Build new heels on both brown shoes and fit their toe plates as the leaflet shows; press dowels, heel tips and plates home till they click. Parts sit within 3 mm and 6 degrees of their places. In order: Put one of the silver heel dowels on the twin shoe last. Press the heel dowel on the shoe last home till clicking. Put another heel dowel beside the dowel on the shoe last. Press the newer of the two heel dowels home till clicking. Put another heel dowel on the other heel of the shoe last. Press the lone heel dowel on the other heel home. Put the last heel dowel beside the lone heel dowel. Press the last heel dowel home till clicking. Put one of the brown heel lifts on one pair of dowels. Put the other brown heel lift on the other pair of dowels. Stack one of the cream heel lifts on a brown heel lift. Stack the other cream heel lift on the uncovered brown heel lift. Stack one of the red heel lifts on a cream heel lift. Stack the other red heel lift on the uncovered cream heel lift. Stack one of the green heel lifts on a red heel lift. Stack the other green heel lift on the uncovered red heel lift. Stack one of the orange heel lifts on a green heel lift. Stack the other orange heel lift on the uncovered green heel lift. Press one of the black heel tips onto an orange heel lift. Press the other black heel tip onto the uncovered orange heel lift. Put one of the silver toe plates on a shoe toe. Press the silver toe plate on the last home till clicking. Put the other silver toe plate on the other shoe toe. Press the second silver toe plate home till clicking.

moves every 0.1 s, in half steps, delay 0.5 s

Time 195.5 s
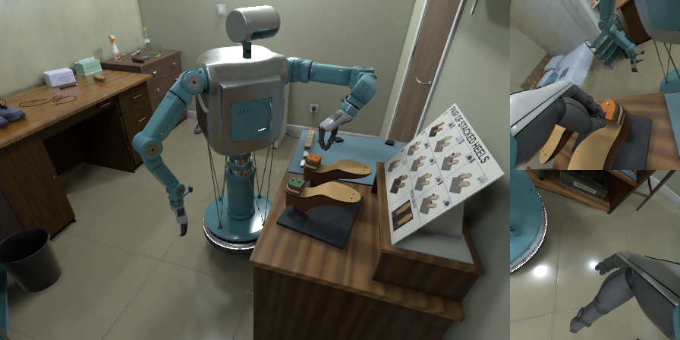C534 R409766523466586539541550424096t515488623i521606624m504606625e397645505 L569634486499600500592501538000t516461625i524450625m506449626e616593559

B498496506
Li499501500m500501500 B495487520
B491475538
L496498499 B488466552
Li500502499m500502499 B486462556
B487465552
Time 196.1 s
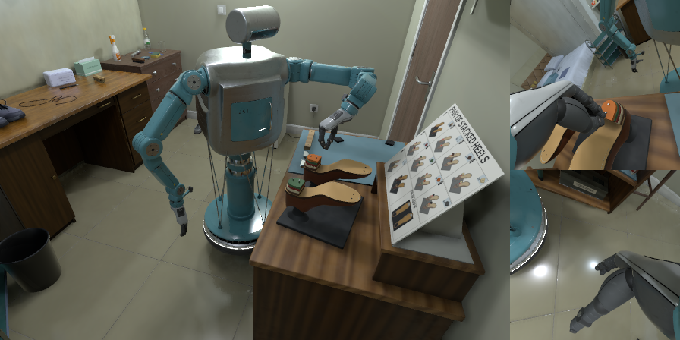C534 R409766523466586539541550424096t515488623i521606624m504606625e397645505 L569634486499600500592501538000t515459624i524450625m506450625e616593559

B490474540
B495486522
hold
hold
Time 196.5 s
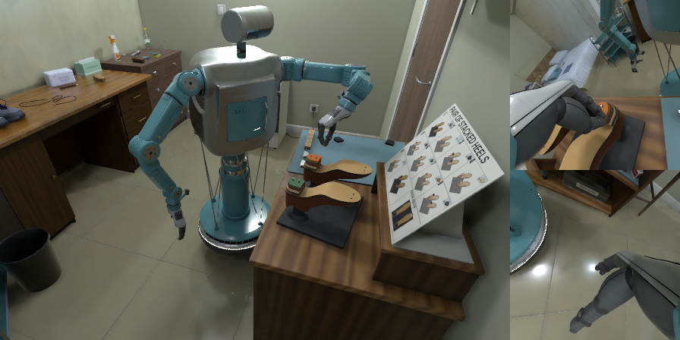C534 R406766514462586535548550428096t515488623i521606624m504606625e396645496 L569634494499600500588501548000t515459624i523450626m506450625e608593571

hold
hold
hold
hold
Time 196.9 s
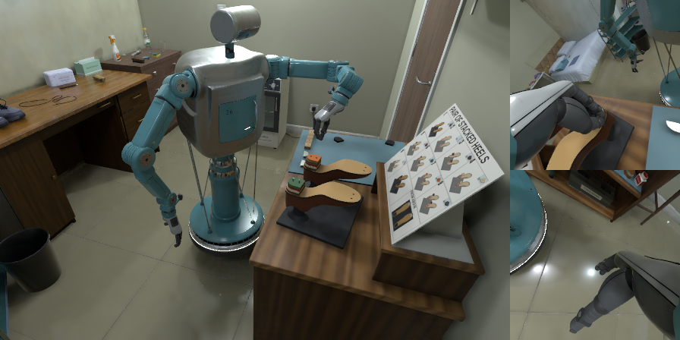C534 R403767504459586530557550435096t515488623i521606624m504606625e395645484 L567633504499600500581501558000t515459624i524450625m507450625e597593585

L514502511500484500500
L527506521500468500500t500498500i499500500m500499500
L537516531500448500500t500505500i501492501m500493500
L539526532500432500500t500502500i500495500m500495500
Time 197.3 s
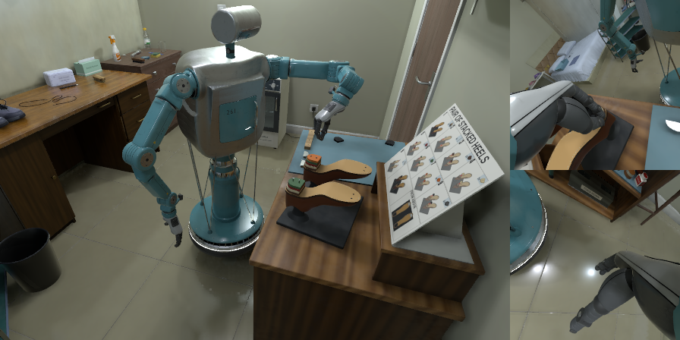C534 R403767504459586530557550435096t515488623i521606624m504606625e396645485 L568633503499600500582501558000t515459624i524450625m507450625e597593585

L535532529500426500500t500508500i500491500m500491500
L528534523500424502500t500502501i500497500m500497501e501494561
L525534521500424502500t500507500i500493500m500493500
L523532518500424500500t500502500i500498500m500498500
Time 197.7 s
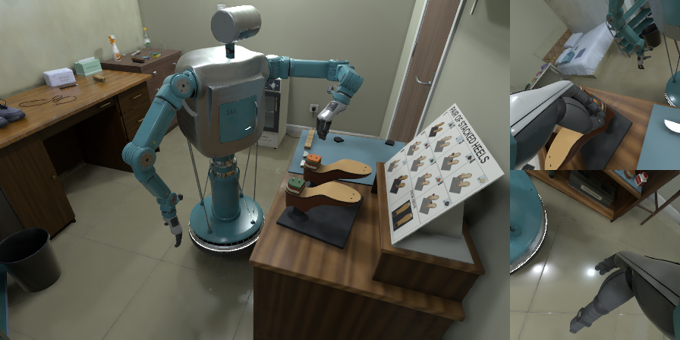C534 R403766504459586530557550435096t515488623i521606624m504606625e396645485 L571634506499600500572501570000t515459624i524449625m507449625e598593589

L523532518500424500500t500508500i500493500m500493500
L523532518500424500500t500502500i500498500m500498500
L523532518500424500500t500507500i500493500m500494500
L523532516500422500500t500501500i500498500m500499500
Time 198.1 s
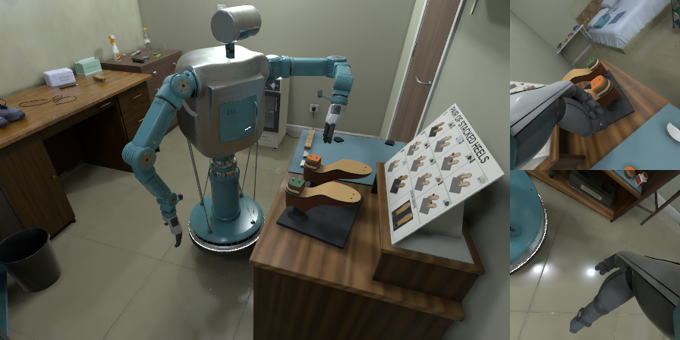C534 R403766504459586530557550435096t515488623i521606624m504606625e396645485 L578641512499600500526501596008t515465625i524442625m507441625e600593604

L523530516500422500500t500507500i500493500m500493500e501510472
L523530516500424500500t500510500i500490500m500489500
L523532516500424500500t500513500i500488500m500487500
L525536519500424500500
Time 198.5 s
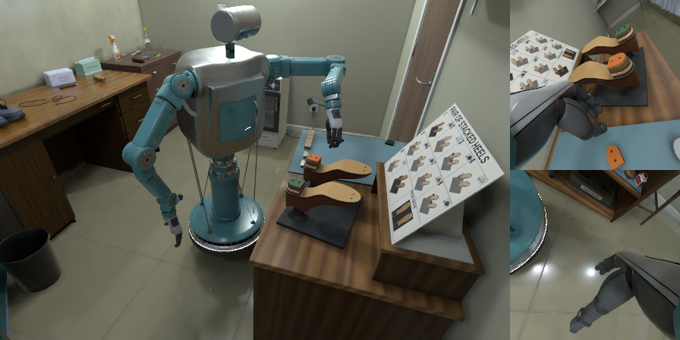C534 R403766504459586530557550435096t515488623i521606624m504606625e396645485 L583648516499600500473500596019t515470624i524436625m507436625e599594609

L525536519500424500500
L527536521502424500500e495522452
L528542523502424500500e492522454
L532544524502426498500
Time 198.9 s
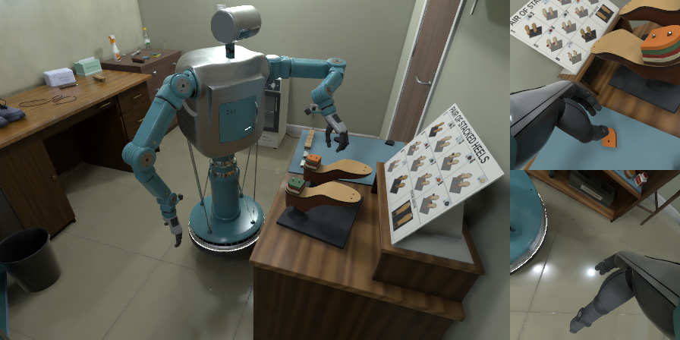C534 R403767504459586530557550435096t515488623i521606624m504606625e396645485 L588654519500600499427500568036t515478625i524427625m507427625e599597605

L529538522502442498500
L519530516500460500500
L510516510500480500500
hold
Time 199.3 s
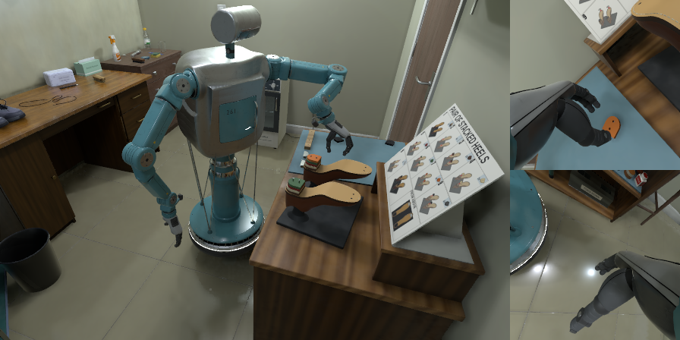C534 R403767504459586530557550435096t515488623i521606624m504606625e396645485 L593662524500600499402500520049t515485624i524421625m507421625e599602596

hold
hold
hold
L501520496
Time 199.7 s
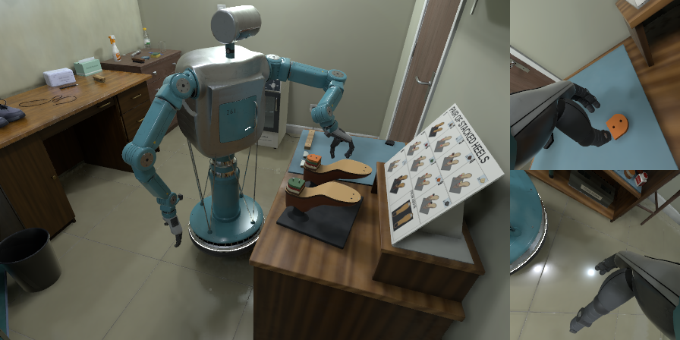C534 R403767504459586530557550435096t515488623i521606624m504606625e396645485 L598669528500600500402500482049t515485624i524421625m507421625e597607591

L499540492
L499550494
L498548498
L500538500e497512495
L500528500
L502518500
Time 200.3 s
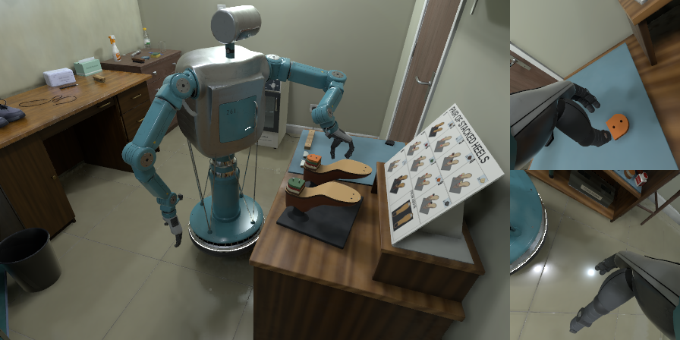C534 R403766504459586530557550435096t515488623i521606624m504606625e396645485 L599671528500600500402500482049t515485624i524421625m507421625e597608590

L500512500
hold
hold
Lt501494500i500505500m500505500
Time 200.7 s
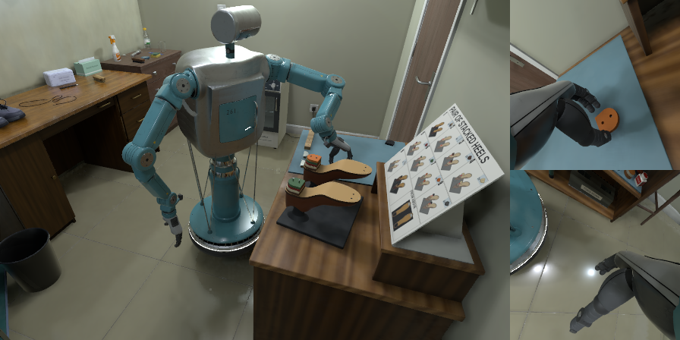C534 R403767504459586530557550435096t515488623i521606624m504606625e396645485 L598680527500600500402500482049t515485624i524421625m507421625e596613589

hold
Lt501494500i500505500m500505500
Lt500495500i500505500m500505500
Lt501500500i500501500m500505500
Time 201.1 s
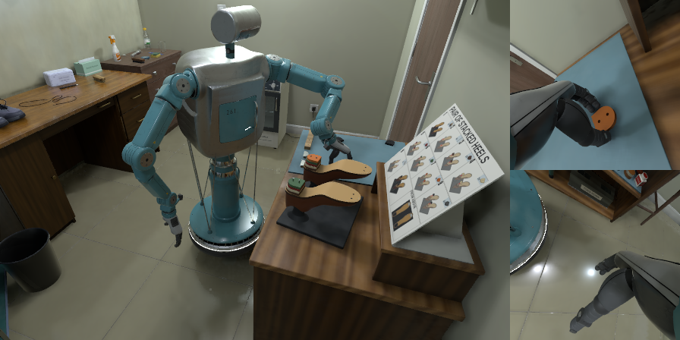C534 R403766504459586530557550435096t515488623i521606624m504606625e396645485 L599683527501600500402501482049t514485624i524421625m507421625e595613588

Lt501499500i500501500m500501500
Lt501494499i500502499m500501499
Lt501492499
Li499503499m500502499
hold
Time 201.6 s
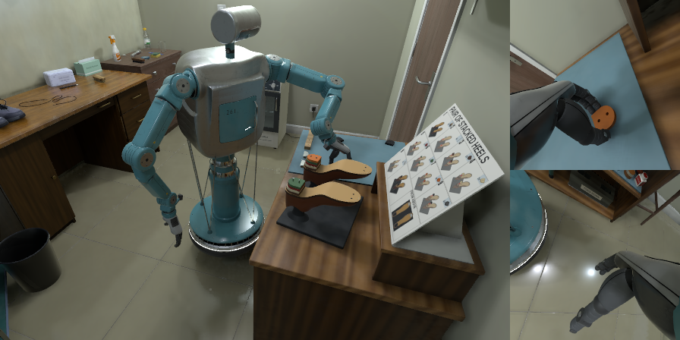C534 R403767504459586530557550435096t515488623i521606624m504606625e396645485 L598682527500600500402500482042t515483625i524426626m507426625e595613588

L500500502
L500496502i500503500
L502484500
L500468500
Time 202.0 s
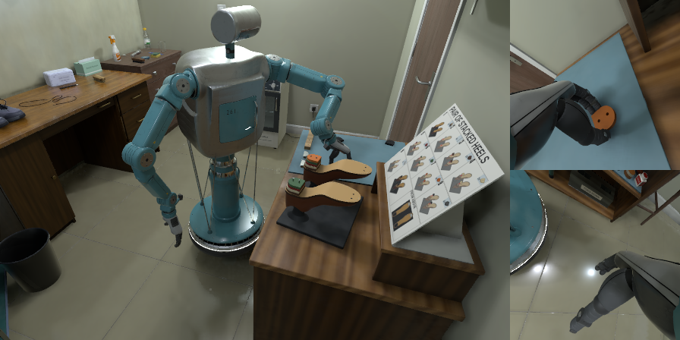C534 R403767504459586530557550435096t515488623i521606624m504606625e396645485 L598683527500600500402500482041t515483624i524426625m507427625e595613588

L500468500
L500482500
hold
hold
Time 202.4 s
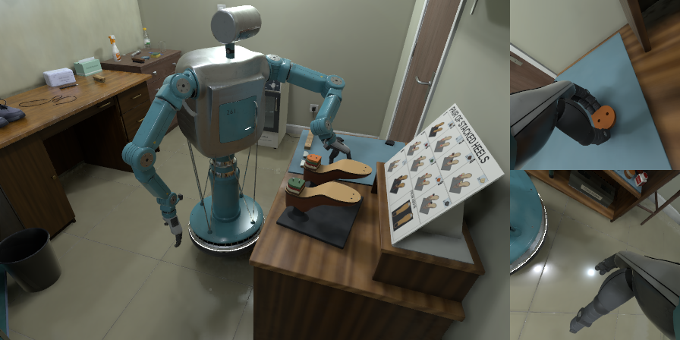C534 R403767504459586530557550435096t515488623i521606624m504606625e396645485 L598682527500600500402500482041t515482624i524426625m507427625e595613589

L500492500
L499480496500502500500
L486454479500514500500
L471430458500528500500e504464480
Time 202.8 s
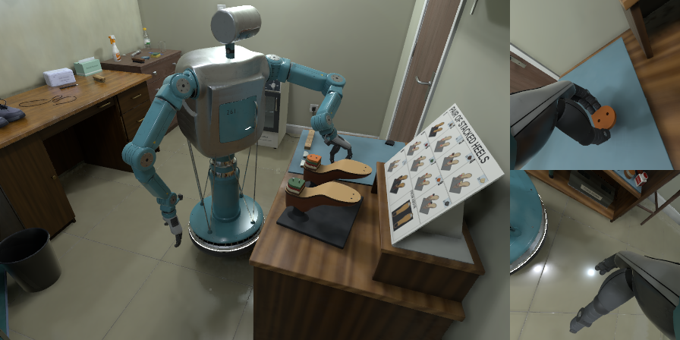C534 R403766504459586530557550435096t515488623i521606624m504606625e396645484 L599677527500600500402500482041t515482624i524426625m507427625e596611589

L460408442500546500500e503450474
L457398435500558500500e502446478
L455392435500568500500e501446484
L453396432500574500500e500448488
L450410428500576500500e497454483
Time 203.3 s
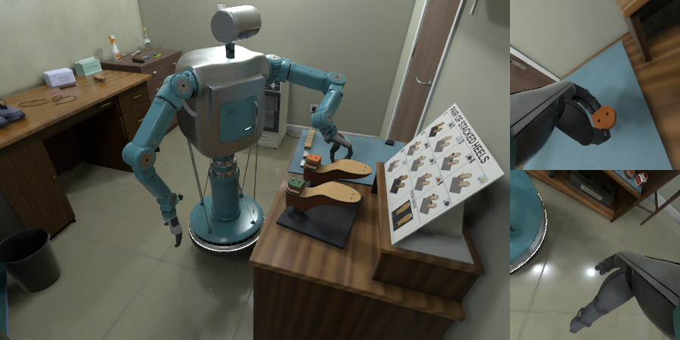C534 R403766504459586530557550435096t515488623i521606624m504606625e396645484 L598673525500600500401500485041t515482624i524426625m507427625e596609589

L447428423500576500500e494464479
L442450416500576500500e490478468
L439468412500578502500e485488459
L436486407500578502500e482498452
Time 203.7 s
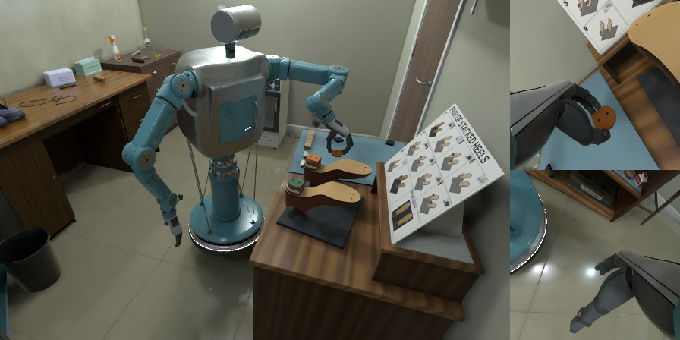C534 R403766504459586530557550435096t515488623i521606624m504606625e396645485 L589652513501600500403501524041t515482624i524426625m507427625e597599584

L436494405498576502500
L434498403498576500500
L431500400498576500500
L428502393498576502500
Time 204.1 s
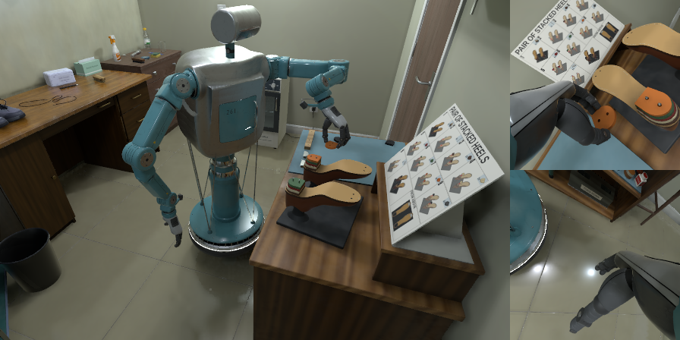C534 R403766504459586530557550435096t515488623i521606624m504606625e396645485 L578637497501600500430500571041t515482624i524426625m507427625e595591579

L426502391500572502500
L435498401500560500500
L442496416498546500500
L449496426498538502500e398490424
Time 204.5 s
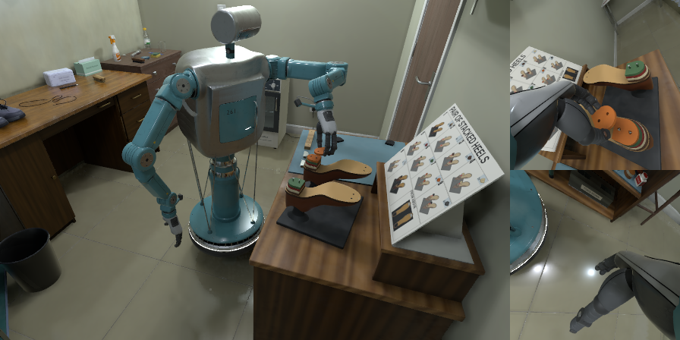C534 R403766504459586530557550435096t515488623i521606624m504606625e396645484 L564634478501600500478500598041t515482624i524426625m507427625e590591567

L457492437500530500500t499494499e392478435
L468486451498520500500e394474446
L482492474498510500500e432486469
hold
